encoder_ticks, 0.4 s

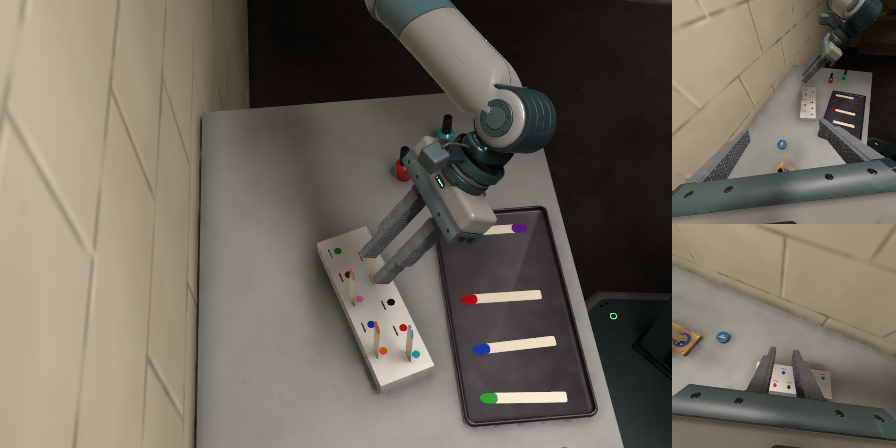R joints 81 62 -90 141 -137 94 98, 548 -336 241, 58 -21 -78, -35 -94 -1, 30. L joints 69 21 -43 81 -82 85 -45, 688 -9 375, -5 -79 -62, -99 10 -5, 128. Torso joints 831. Camera 912 35 1144, -34 -42 -84, -74 67 -4
2971,2758,1024,3652,489,3117,3168,30,2834,2287,1558,2966,1111,3012,1535,128,831

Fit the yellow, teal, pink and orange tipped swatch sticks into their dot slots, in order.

done
